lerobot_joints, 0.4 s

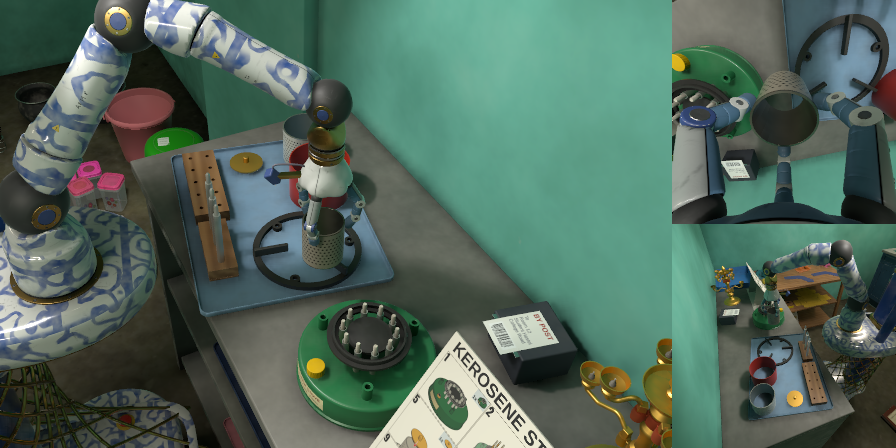R joints -25 33 -48 92 26 67 -83, 534 -77 213, -1 0 -100, 59 81 0, 71, tips 0 -43 147, 38 22 147, -37 22 146. Torso joints 571. Base. Camera 284 -960 1052, 22 70 -68, 96 -26 4
{"j1.pos": -24.7, "j2.pos": 33.0, "j3.pos": -48.0, "j4.pos": 91.9, "j5.pos": 25.9, "j6.pos": 67.2, "j7.pos": -83.1, "grip.pos": 50, "thumb_x.pos": 0.0, "thumb_y.pos": -43.0, "thumb_z.pos": 146.6, "index_x.pos": 37.8, "index_y.pos": 21.8, "index_z.pos": 146.6, "middle_x.pos": -37.5, "middle_y.pos": 21.8, "middle_z.pos": 146.0, "t1.pos": 571.4, "forward.pos": 0.0, "left.pos": 0.0, "turn_left.pos": 0.0}

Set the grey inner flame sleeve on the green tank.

{"j1.pos": -10.7, "j2.pos": 39.6, "j3.pos": -49.6, "j4.pos": 78.1, "j5.pos": 30.0, "j6.pos": 75.9, "j7.pos": -82.8, "grip.pos": 40, "thumb_x.pos": 0.0, "thumb_y.pos": -32.4, "thumb_z.pos": 144.1, "index_x.pos": 24.0, "index_y.pos": 13.2, "index_z.pos": 143.7, "middle_x.pos": -23.2, "middle_y.pos": 13.3, "middle_z.pos": 142.6, "t1.pos": 571.5, "forward.pos": 0.0, "left.pos": 0.0, "turn_left.pos": 0.0}
